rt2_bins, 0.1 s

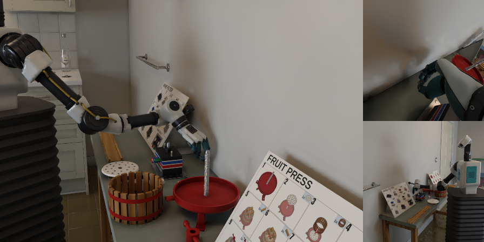R 516 -584 65, 17 -8 -98, 3 -100 9, 12, tips 16 34 123, 23 61 125, 6 60 124, -10 43 56, -22 42 51. Base. Camera -539 -1436 596, 71 65 -27, 68 -74 1

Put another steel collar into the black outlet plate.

0 128 128 128 128 128 128 255 128 128 128 128 128 128 128 128 128 128 128 128 128 128 128 128 128 128
